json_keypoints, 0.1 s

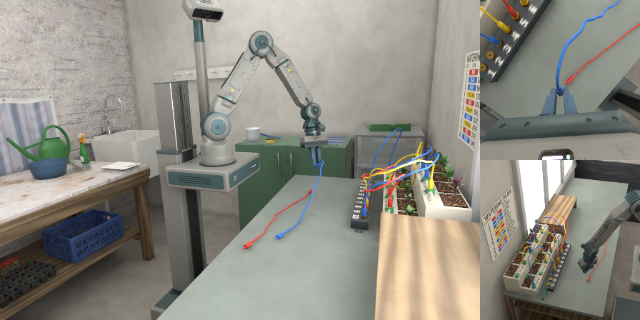R 450 171 125, 14 -17 -97, -74 -67 1, 13. Base. Camera 718 -1151 472, -42 88 -23, 91 42 -6
{"arm": {"points": [432.2, 191.4, 241.5, 461.8, 181.7, 124.4, 437.3, 159.6, 124.7]}, "base": [0.0, 0.0, 0.000]}

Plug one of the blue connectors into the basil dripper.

{"arm": {"points": [463.1, 233.2, 249.8, 500.9, 211.9, 137.4, 487.1, 196.8, 137.5]}, "base": [0.0, 0.1, 0.000]}
